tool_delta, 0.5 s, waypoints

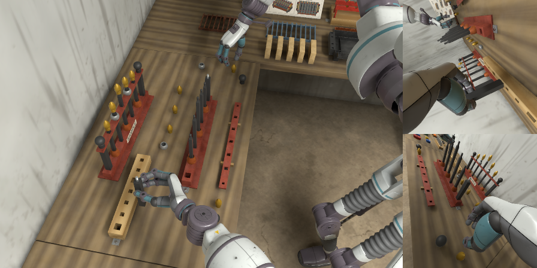R 127 1058 1289, 0 100 0, -86 0 -51, 34, tips 21 31 153, 33 85 155, 9 85 155. L -188 1003 605, -96 19 19, -20 0 -98, 15, tips 22 -40 153, 33 -75 155, 9 -75 154. Camera 1172, 0 77 63, 100 0 0

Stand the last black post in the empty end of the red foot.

R500499500500500500501t500500500i500500500m500501500 L527352394502502500486t500481494i499510497m499509496
